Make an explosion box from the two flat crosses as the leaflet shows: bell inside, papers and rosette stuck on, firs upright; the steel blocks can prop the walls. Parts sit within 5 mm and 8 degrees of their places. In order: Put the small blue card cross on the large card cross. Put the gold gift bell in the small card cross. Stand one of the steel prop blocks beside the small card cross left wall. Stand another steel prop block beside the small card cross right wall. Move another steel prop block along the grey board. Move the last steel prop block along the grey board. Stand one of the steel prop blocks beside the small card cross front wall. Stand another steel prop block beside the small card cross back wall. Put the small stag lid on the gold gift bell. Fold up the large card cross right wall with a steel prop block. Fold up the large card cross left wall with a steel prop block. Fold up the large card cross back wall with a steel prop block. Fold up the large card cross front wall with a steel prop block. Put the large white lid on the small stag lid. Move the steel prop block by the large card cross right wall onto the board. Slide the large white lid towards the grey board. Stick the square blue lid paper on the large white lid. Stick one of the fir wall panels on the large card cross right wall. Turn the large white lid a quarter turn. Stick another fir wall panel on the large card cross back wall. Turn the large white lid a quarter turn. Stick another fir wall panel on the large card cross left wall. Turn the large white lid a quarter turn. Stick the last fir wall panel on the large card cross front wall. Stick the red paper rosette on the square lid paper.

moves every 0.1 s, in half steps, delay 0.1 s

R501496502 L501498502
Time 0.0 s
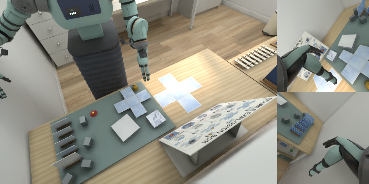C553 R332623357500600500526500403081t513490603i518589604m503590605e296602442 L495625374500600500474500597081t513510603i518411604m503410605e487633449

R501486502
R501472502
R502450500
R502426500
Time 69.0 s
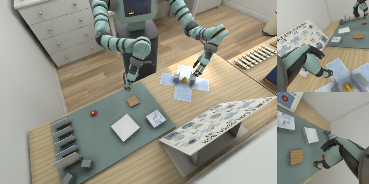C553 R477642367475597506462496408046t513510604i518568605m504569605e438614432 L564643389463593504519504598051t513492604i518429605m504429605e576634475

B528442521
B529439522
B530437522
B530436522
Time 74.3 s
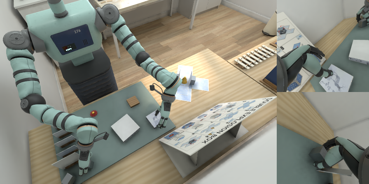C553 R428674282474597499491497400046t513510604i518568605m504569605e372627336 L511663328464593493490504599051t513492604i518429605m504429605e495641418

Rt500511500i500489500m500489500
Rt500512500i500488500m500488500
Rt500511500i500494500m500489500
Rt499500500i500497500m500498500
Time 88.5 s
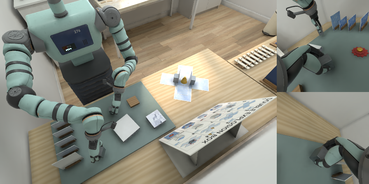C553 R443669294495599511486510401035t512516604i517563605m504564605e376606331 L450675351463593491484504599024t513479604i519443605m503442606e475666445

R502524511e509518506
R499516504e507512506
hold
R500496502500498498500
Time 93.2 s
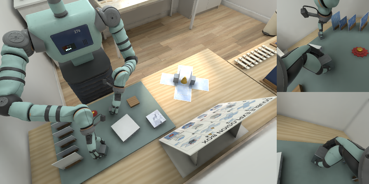C553 R444675297537593493490497401034t513516604i517562605m504562605e358615328 L450675351463593491484504599024t513479604i519443605m503442606e475666445

Re492546515
Re490570524
Re492578533
Re499576539
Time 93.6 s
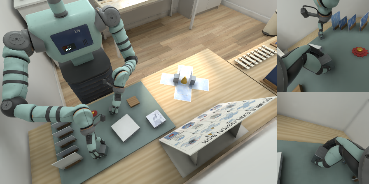C553 R444674297537593493490497401034t513516604i517562605m504563605e356623331 L450675351463593491484504599024t513479604i519443605m503442606e475666445

Re504574544
Re511572550
Re516566553 Li498518494m501510496
Re514542536
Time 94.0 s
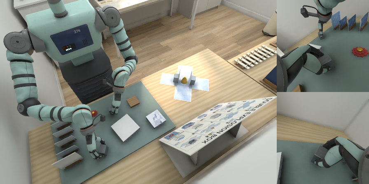C553 R444674297537593493490497401034t513515604i517562605m504562605e357639340 L450675351463593491484504599024t513479604i519443605m503442606e475666445

R499498504
hold
hold
R500486502 L500486502
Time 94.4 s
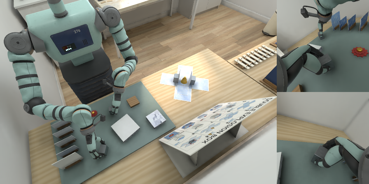C553 R444674297537593493490496401034t513516604i517562605m504562605e358645345 L450675351463593491484504599024t513479604i517443605m504442605e475666445

R500474502 L500472502
R500456502 L500450502
R499442504 L499430504
R506430501500498500500 L501410504
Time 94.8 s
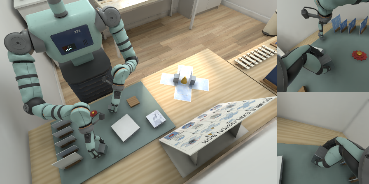C553 R444669297537593493490496401034t513516604i517562605m504562605e359644345 L451668351463593491484504599024t513479604i517443605m504442605e476665443

R513432497500490500500 L508402502500498500500
R518456494500470500500 L533424501500484500500
R518482492500452500500 L559456501500466500500
R518490492500444498500e476464472 L582480502500450500500e503500505
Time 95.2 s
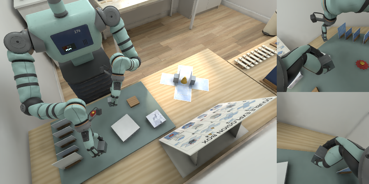C553 R447659296537593499505497400034t513516604i517562605m504562605e360640341 L456651351464592487476504597024t513479604i517443605m504443605e481660434

R521490490500440498500e484462474 L596490504500442500500
R523492489499440498500e499464477 L601494505500438498500
R525492487499442498500 L604496504500436498500
R527492490500444498500 L602496503500438500500
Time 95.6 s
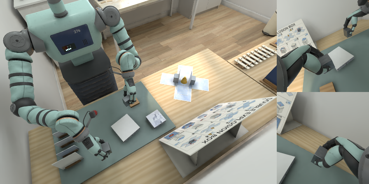C553 R452658294534593515548497412034t513516604i517562605m504563605e357632336 L477650351473593474437503577024t513479604i517443605m504443605e481661435

R523492491500450498500 L592496503500444498500
R516492493500464498500 L567494503499458498500
R509492498500478498500 L542494504499472498500
R502492500498490500500 L520494503
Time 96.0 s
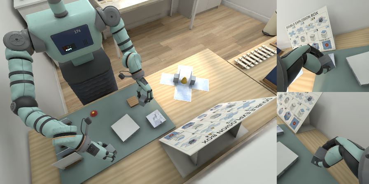C553 R457658292528593526574497432034t513516604i517562605m504563605e363626334 L495650350483592466413503550024t513479604i517443605m504443605e481660434

R500494502 L503494503500496498500
hold
hold
hold
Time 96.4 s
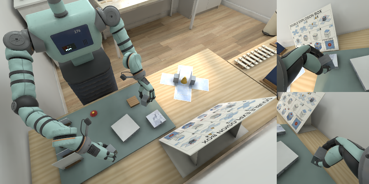C553 R457658292527593526575497434034t513516604i517562605m504563605e365626334 L497650350485593465412504547024t513479604i517443605m504443605e481660433

hold
B500503502
B499511508
B497523517
B494535525
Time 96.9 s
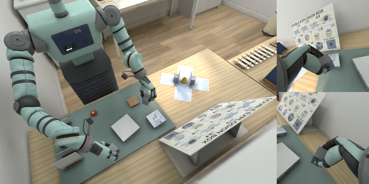C553 R461658294527592527576496435034t513516604i517562605m504563605e368626335 L500650353487593465411504545024t513480604i517443605m504443605e483660435

B493545533
B492553539
B490559543
B489562545
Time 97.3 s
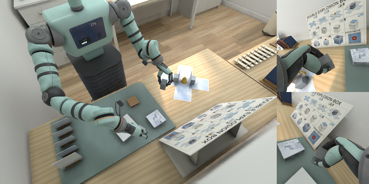C553 R495658317523593529583497444034t513516604i517562605m504563605e393626345 L527651380490593464406504535024t513479604i517443605m504443605e498660456

B490562545
Rt502526492i501483495m499490497 B490560544
B491556541
B492549535
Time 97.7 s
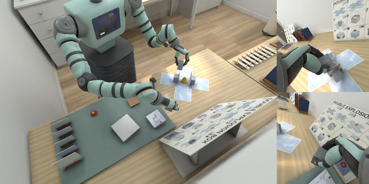C553 R532658349519593532590497456034t513516604i517562605m503563605e427626364 L555651416495593463403503522024t513479604i517443605m504443605e516660488

B494540529
B496529521
B498516512
Lt502474490i500517494
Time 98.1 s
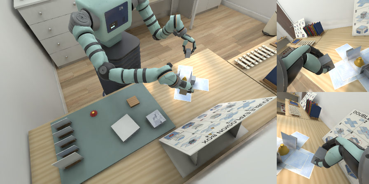C553 R552658371516593533593497463034t513515604i518562605m503562605e449626378 L570651440498592462401503515024t513479604i517443605m504443605e526660510

hold
hold
R499492506
hold
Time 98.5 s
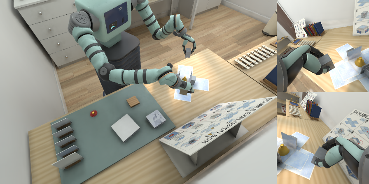C553 R551658370517593534593497463034t513515604i518562605m503562605e450626380 L569650439498593463401504514024t513480604i517443605m504443605e526660512

hold
hold
hold
hold
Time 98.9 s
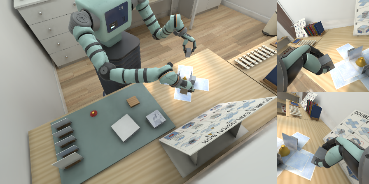C553 R552658371517593533593497463034t513515604i518562605m503562605e450626380 L570650440498593462401504514024t512480604i517443605m504442605e526660512

hold
L499510506
L501526506
L501530506
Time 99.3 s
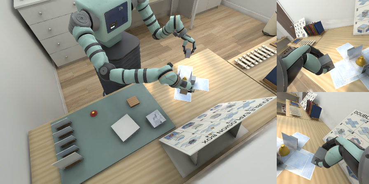C553 R552658371517593533593497463034t513515604i518562605m503562605e450626380 L570653440498593462401504514024t512480604i517443605m504442605e526660513

L501524504
L499512504
L497500503
hold
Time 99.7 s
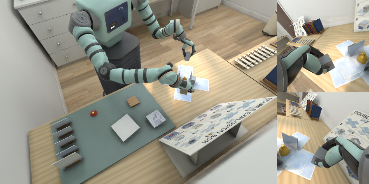C553 R552658371517593533593497463034t513515604i518562605m503562605e450626380 L570658440498593463401504514024t512480604i517443605m504442605e526661518

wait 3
Rt504527492
hold
hold
R497514503 L496514501
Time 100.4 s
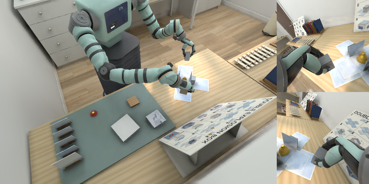C553 R552658371517593533593497463034t513515604i518562605m503562605e450626380 L570658440498593462401504514024t512480604i517443605m504442605e525661518

R499538506 L497536497
R500550508 L497550495500502500500e502502525
R502552509 L497552497e502500525
R500542508498502500500 L497542497502500500500
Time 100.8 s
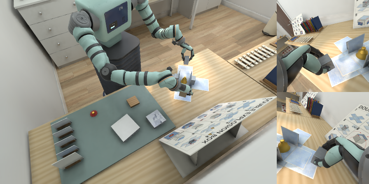C553 R552668372516593534593497463034t514515604i518562605m503562605e451629382 L570668439498593463401504515024t512480604i517443605m504442605e525662521

R498530510496502501500 L497528497504500499500
R498520510493500503500 L495520495506500499500
R498514508493500503500 L496516493506500499500
R501506513496500501500 L496506491
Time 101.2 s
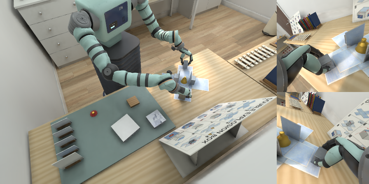C553 R553675373516594530593497463034t514515604i518562605m503562605e452632385 L569675438498594466401503515024t512480604i517443605m504442605e524663523

R502504519 L494496488
R500500516 L496490491
R498496508t502526492 L499486498
R498496500 L502486509
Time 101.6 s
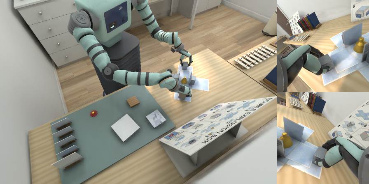C553 R553675375515595529593496463034t513516604i518562605m503563605e452632385 L569676436498594467401503515024t512480604i517443605m504442605e524662520

R495498495 L501490515
R494502499 L499498512
R497506503 L499504504t504473491i500516495m499510496
R500506510 L497504493
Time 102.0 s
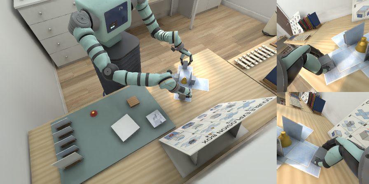C553 R553675374515594529593496463034t513516604i518562605m503563605e452632385 L569675437498594467401503515024t512480604i517443605m504442605e524663522

R502504517 L497498487
R501502515 L498490491
R499496512498500501500 L499484498502500499500
R501484515491500504500 L497474493509500498500
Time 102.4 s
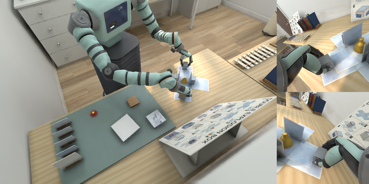C553 R553675375515595529593496463034t512516604i518562605m503563605e453632385 L569676435498595468401503515024t512480604i517443605m503443605e524662520

R502470517485500505500 L496462489517500498500e512488458
R502462517487500505500 L493460488515500497500
R500464518491500504500 L493464488511500498500
R499474514494500501500 L496476493506500499500
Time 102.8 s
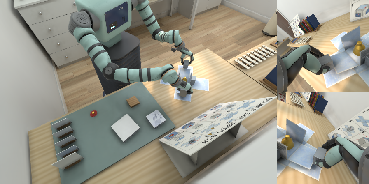C553 R554670378511597520593497463034t511516604i518562605m503563605e453630385 L568670433500597477401503515024t512480604i517443605m503443605e525661513

Rt506527493
hold
hold
Rt507527492
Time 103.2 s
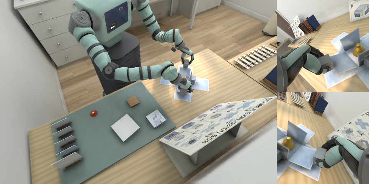C553 R554669378511598518593496463034t511515604i518562605m503563605e453630384 L568668433500598479401503516024t512480604i517443605m503443605e525660510

hold
hold
R497492497511500496500 L498494508492502500500
R494492488524500493500 L500496516483504502500
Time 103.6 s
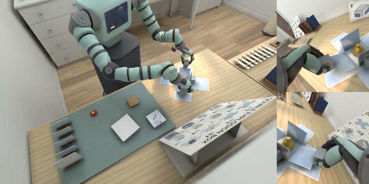C553 R554669378511598519593496464034t511515604i518562605m503563605e453630384 L568668433500598478401503516024t512480604i517443605m503443605e525660510

R493494486529498490500 L503496521477504503500
R493496484529498488500 L503498523476504505500
R493500486527500490500 L502504517483504504500
R493504488522500493500 L500510508489502502500
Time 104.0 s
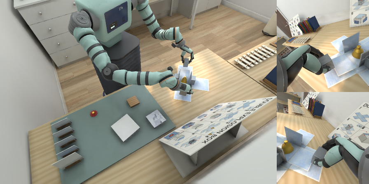C553 R554669375518590539593497464034t514515605i518562605m503562605e452631384 L569669436496593463402503519024t513480605i517443605m503443605e525662519

R495512495513500497500 L500512502
R497514503 L498512500
R498508510 L495504497
R499498512 L494496492
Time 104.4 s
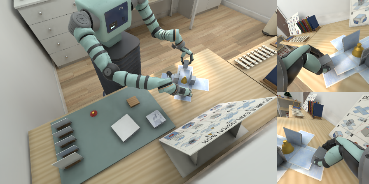C553 R553672375519586546593499464034t515515605i518562605m503562605e453632385 L569672436495592461402503519024t513480605i517443605m503443605e525662523

R501494515 L494494490
R499492514 L494494490
R499484512 L496488491
R500474510 L496480493498502500500
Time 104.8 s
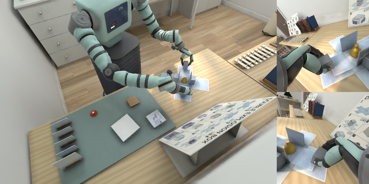C553 R554672378519587546593498464034t515515605i518562605m503562605e453633386 L568672434495592461402503519024t513480605i517443605m503443605e524662521

R500470510505498497500 L495476495494502501500
R498474510509496496500 L497476495491502502500e510494502
R498482508507498497500t502527492i499483496 L499484498494502501500
hold
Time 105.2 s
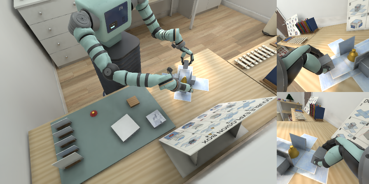C553 R555668380520584550594498465034t515515605i518562605m503562605e453632386 L568669432494590457402503520024t513480605i517443605m503443605e525662520

hold
hold
hold
R494498490493498503500 L497498512502498499500
R490504479487496505500 L501502523508498500500
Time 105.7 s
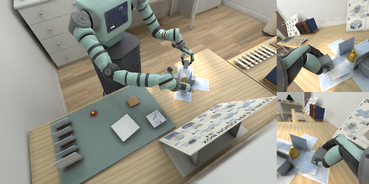C553 R555668380520584550594498465034t514515605i517562605m503562605e453632386 L568669432494590456402503521024t513480605i517443605m503443605e526662521

R490508473480496508500t501527492m501491497 L503506530511496498500
R489510475479496510500 L503510530511496498500
R491514484486496507500 L500512518508498500500
R495516495 L498516508
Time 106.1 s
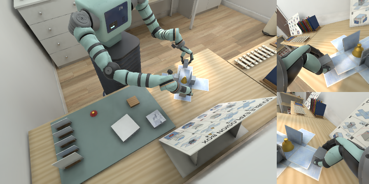C553 R553671374514591540595500468034t513515604i517562605m503562605e454630385 L569671437496593463402503518024t513480605i517443605m503443605e525662523

R496516501498500500500 L498516500
R497512505 L497510497
R499504514 L494502490
R501502521 L493496486
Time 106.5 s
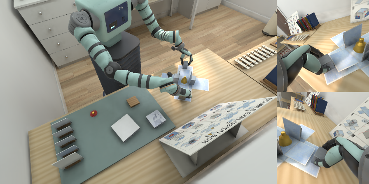C553 R553675373513592537595499469034t513515604i517562605m503562605e455630386 L569676438496593464402502518024t513480605i517443605m503443605e524663524

R502500519500500502500 L496492489
R501496515497500503500 L499486494504500499500
R501486515491500504500 L499476496511500498500
R502476517487500505500 L497468493515500497500
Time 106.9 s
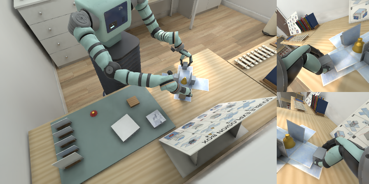C553 R553674375512593536595500468034t513515604i517562605m503562604e455630386 L568675435496594466402502518024t512480605i517443605m503443605e524662521

R502466519489498504500 L494464488511500498500
R500462516498496501500 L493464488502502499500
R499468512509496498500 L494470492492504500500e512494494
R500476510513496495500 L497478495485504501500e514496511
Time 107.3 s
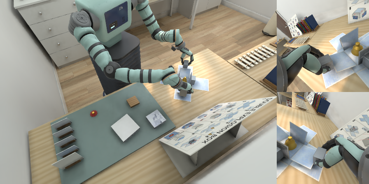C553 R554670378509595529595500470034t511516604i517562605m503563605e455629385 L568669433497596473402502519024t511480604i517443605m503442605e525661514

R499484504509498496500 L498486500489502502500
R498490501
hold
Rt505527492
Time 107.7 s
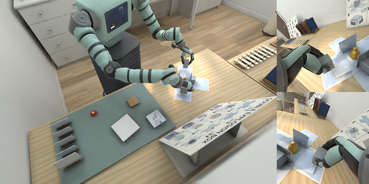C553 R555667379511593536596500471034t512516604i517562605m503563605e455629385 L568667432495594466402503521024t513480605i517443605m503443605e526661516

hold
hold
R492500490 L501502513
R487506475502502499500 L503508521498498500500t502473490m501509497
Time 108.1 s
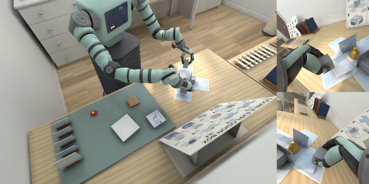C553 R555668379511593536596500471034t513515604i517562605m503562605e455629385 L568667432495594466402503521024t513480605i517443605m503443605e526661516

R485510468502504499500 L504514526498496500500
R485512468502504499500 L505516524498496500500
R488516479 L503518515
R493518494 L499518504
